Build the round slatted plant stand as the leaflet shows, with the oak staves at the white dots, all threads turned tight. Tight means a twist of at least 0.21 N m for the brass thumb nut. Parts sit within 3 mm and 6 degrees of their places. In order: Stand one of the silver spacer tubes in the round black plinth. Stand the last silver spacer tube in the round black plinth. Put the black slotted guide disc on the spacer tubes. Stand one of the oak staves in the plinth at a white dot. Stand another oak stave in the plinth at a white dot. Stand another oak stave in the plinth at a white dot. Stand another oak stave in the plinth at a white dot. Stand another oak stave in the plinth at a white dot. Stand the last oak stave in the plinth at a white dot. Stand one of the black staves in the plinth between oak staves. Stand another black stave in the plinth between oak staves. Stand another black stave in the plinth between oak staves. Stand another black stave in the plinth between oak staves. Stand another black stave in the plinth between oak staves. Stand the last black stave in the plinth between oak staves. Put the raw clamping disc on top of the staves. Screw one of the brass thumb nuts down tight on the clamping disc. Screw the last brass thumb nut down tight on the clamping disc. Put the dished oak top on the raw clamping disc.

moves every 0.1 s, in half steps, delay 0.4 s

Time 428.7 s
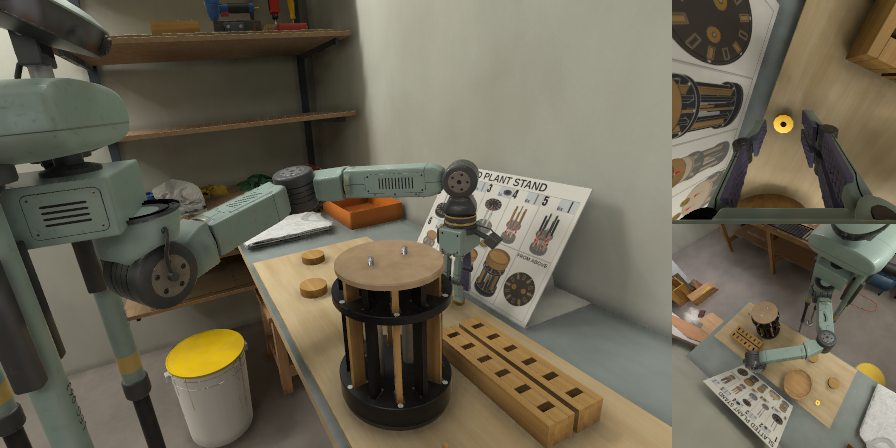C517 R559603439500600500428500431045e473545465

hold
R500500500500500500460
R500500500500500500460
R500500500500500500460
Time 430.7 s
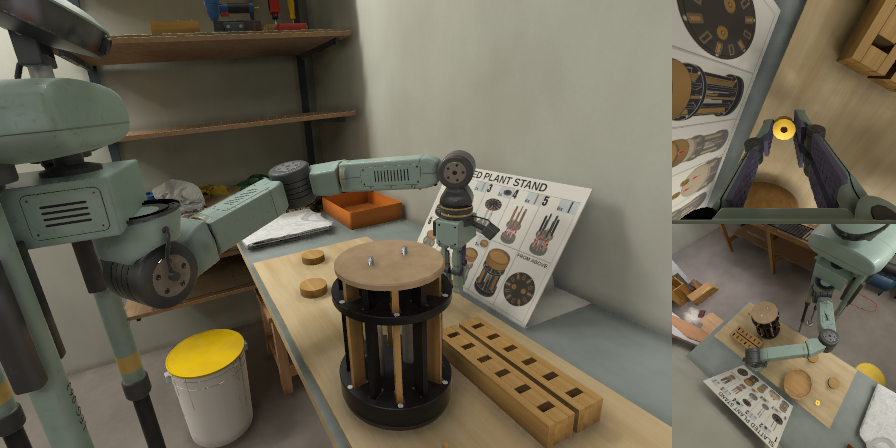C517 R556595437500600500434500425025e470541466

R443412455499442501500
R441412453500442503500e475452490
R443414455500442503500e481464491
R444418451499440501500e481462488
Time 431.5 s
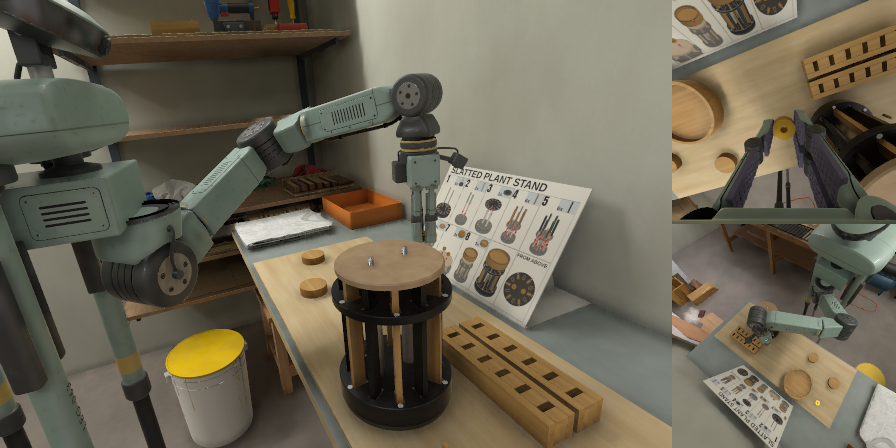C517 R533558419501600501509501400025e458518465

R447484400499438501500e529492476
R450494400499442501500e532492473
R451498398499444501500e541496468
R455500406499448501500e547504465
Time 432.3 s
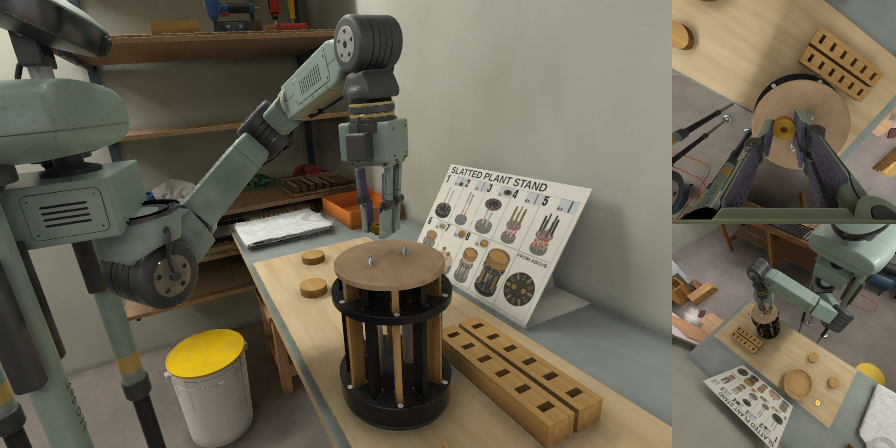C517 R510543384500600501582500443025e463510456

Re503502500
R500500500500500500500
hold
R500500500
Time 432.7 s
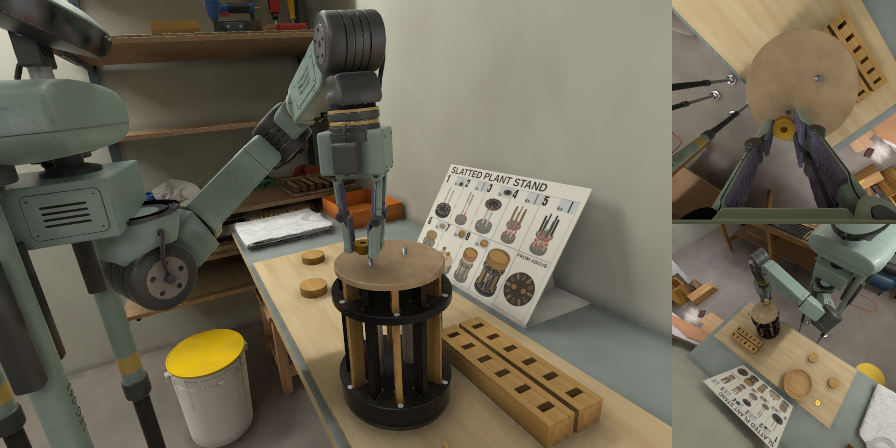C517 R504545371500600500594500466025e471512450

hold
hold
R501500501
R504500504499500499500
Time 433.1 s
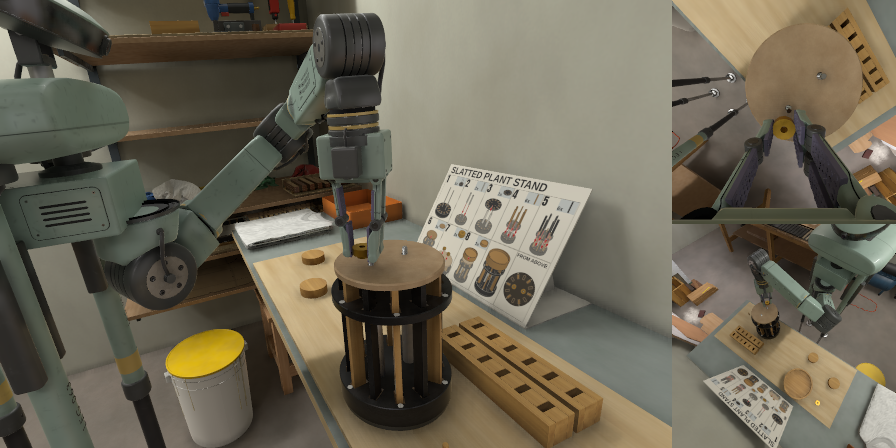C517 R504545371500600500594501467025e472512450

R507502507
R508502509
R509502510
R509502510
R507502510
R505502509
R504504504
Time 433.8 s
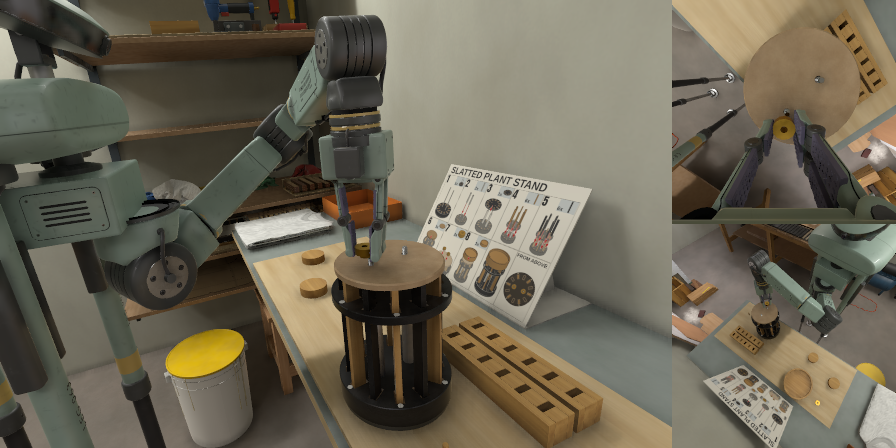C517 R505545372500600500594500467025e471513451

R501506501
R501506499
hold
R500502500
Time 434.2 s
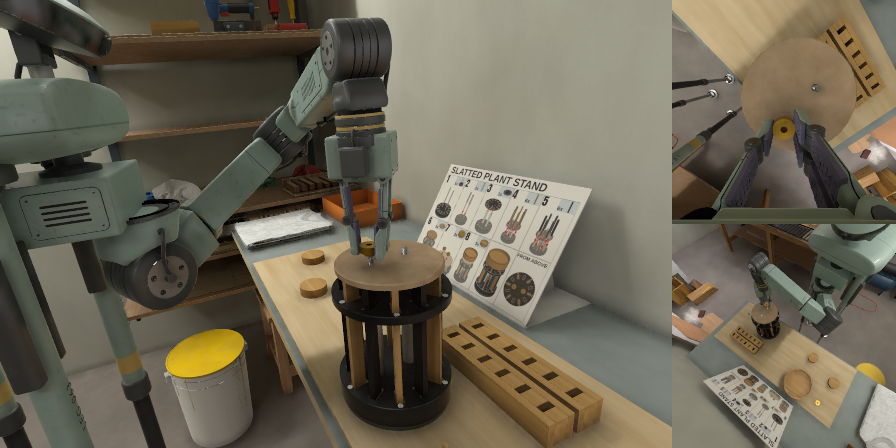C517 R507546374500600500594500467025e471514452

R499502501
R497502500
hold
R500500497
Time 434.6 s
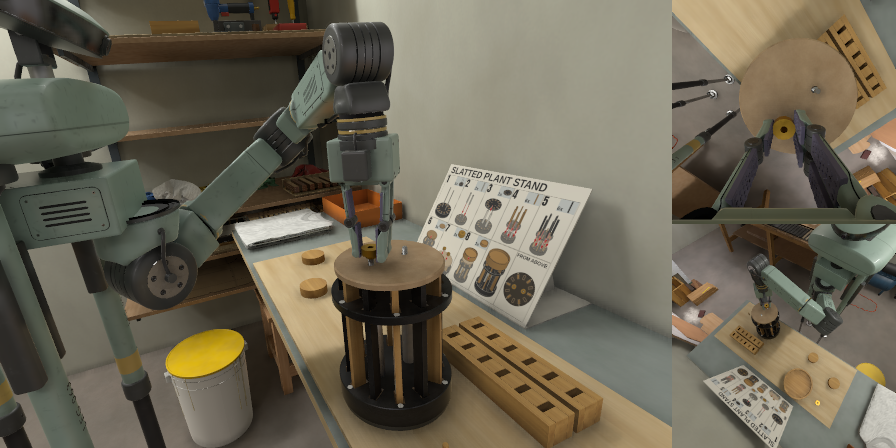C517 R507547374500600500594500467025e471514452

hold
R503498500
R501500501
hold
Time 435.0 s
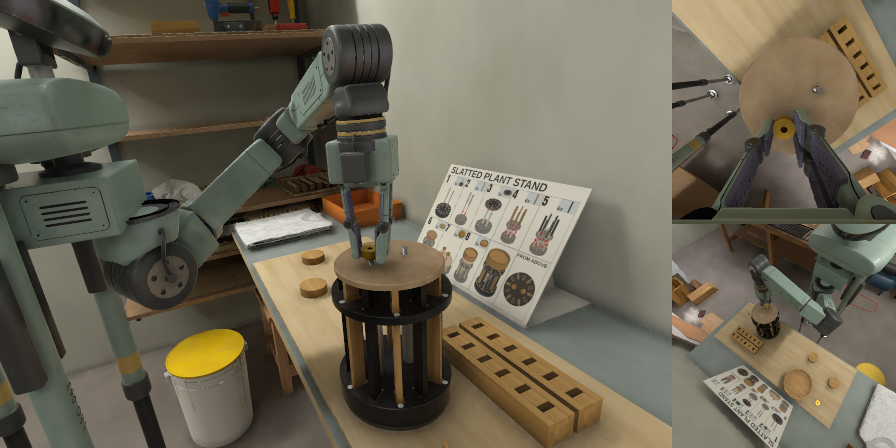C517 R507547374500600500594500467025e471514453

R499506501
R500508500
R500508500
R500504500
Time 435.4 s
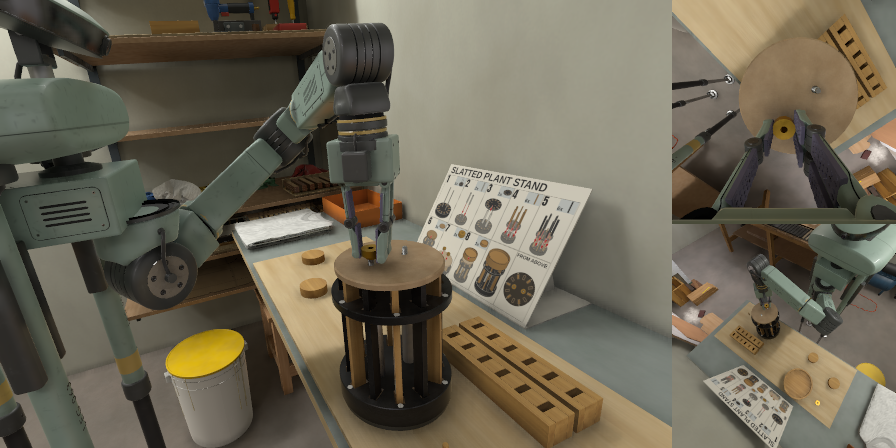C517 R507547374500600500594500467025e471514452

hold
hold
R500502500501522499500
R500502500501548499500e521530500
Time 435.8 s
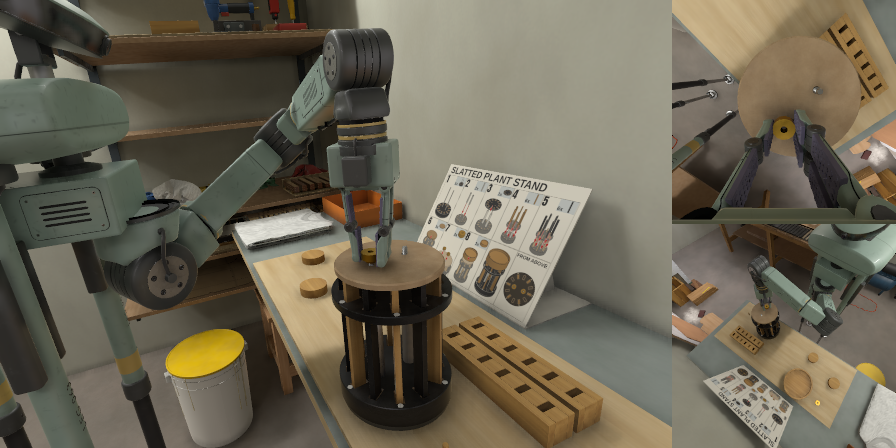C517 R507549374500600500594500467025e471515453

R500502500500576500500
R500502500500594500500e526536498
R500502500500604500500e513518499
R500502500500606500500e504508502
R500502500500606500500e501504501
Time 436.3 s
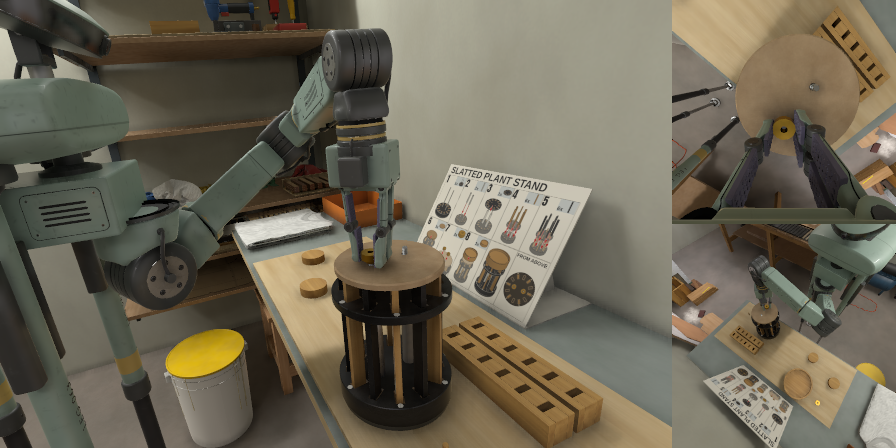C517 R507549374501600500588500452025e473517453

R500502500500610500500e503504500
R501502499501608499500e500500500
R501502499501608499500e496494501
R501502499500608500500e500500500
